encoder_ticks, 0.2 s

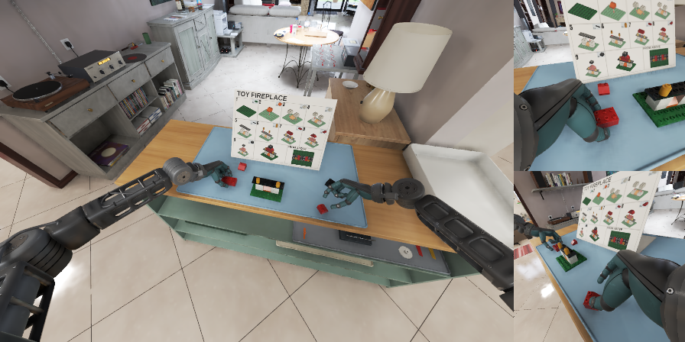R joints 73 51 -87 75 136 -49 -18, 595 -184 55, -36 59 -73, 85 52 0, 19, tips 15 23 125, 15 71 126, 6 44 74, -10 40 66. L joints 52 56 -63 92 73 -38 41, 627 227 22, 0 -52 -85, -100 0 0, 25, tips 15 -19 124, 15 -75 125, 6 -43 74, -10 -40 66. Torso joints 339. Base. Camera 234 16 617, 61 13 -78, 21 -98 0
2880,2625,1055,2904,3596,1485,1849,19,15,23,125,15,71,126,6,44,74,-10,40,66,2645,2686,1330,3096,2878,1611,2514,25,15,-19,124,15,-75,125,6,-43,74,-10,-40,66,339,0,0,2048

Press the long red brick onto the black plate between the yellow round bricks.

2880,2625,1055,2905,3596,1485,1849,19,15,23,125,15,71,126,6,44,73,-10,40,66,2645,2684,1330,3095,2878,1611,2514,18,15,-25,124,15,-71,125,6,-43,74,-10,-40,66,339,0,0,2048
